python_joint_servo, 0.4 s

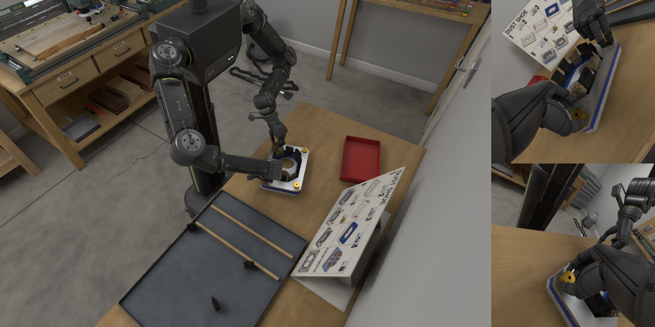R joints 61 38 -95 78 111 -66 -102, 427 -146 904, 1 0 -100, -64 76 0, 16, tips 14 24 104, 20 55 105, 5 52 105, -8 36 47, -18 35 43. L joints 25 33 -77 118 -2 -74 67, 361 35 904, 0 -1 -100, -97 26 0, 17, tips 14 -24 104, 20 -54 105, 6 -53 105, -9 -36 47, -18 -35 43. Torso joints 885. Base. Camera 823 -736 1873, -41 48 -78, 80 59 -5
right.servo_j([1.066, 0.666, -1.650, 1.367, 1.942, -1.154, -1.787])
right.gripper.move(0.016)
right.move_thumb(0.014, 0.024, 0.104)
right.move_index(0.020, 0.055, 0.105)
right.move_middle(0.005, 0.052, 0.105)
right.move_ring(-0.008, 0.036, 0.047)
right.move_little(-0.018, 0.035, 0.043)
left.servo_j([0.431, 0.580, -1.338, 2.061, -0.043, -1.295, 1.170])
left.gripper.move(0.017)
left.move_thumb(0.014, -0.024, 0.104)
left.move_index(0.020, -0.054, 0.105)
left.move_middle(0.006, -0.053, 0.105)
left.move_ring(-0.009, -0.036, 0.047)
left.move_little(-0.018, -0.035, 0.043)
torso.move(0.885)
base.move(0.000, 0.000, 0.000)

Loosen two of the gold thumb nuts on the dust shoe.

right.servo_j([1.071, 0.697, -1.642, 1.411, 1.942, -1.124, -1.722])
right.gripper.move(0.019)
right.move_thumb(0.014, 0.023, 0.104)
right.move_index(0.020, 0.057, 0.105)
right.move_middle(0.005, 0.053, 0.105)
right.move_ring(-0.008, 0.035, 0.047)
left.servo_j([0.456, 0.601, -1.343, 2.081, -0.002, -1.266, 1.119])
left.gripper.move(0.019)
left.move_thumb(0.013, -0.023, 0.104)
left.move_index(0.020, -0.055, 0.105)
left.move_middle(0.005, -0.054, 0.105)
left.move_ring(-0.009, -0.035, 0.047)
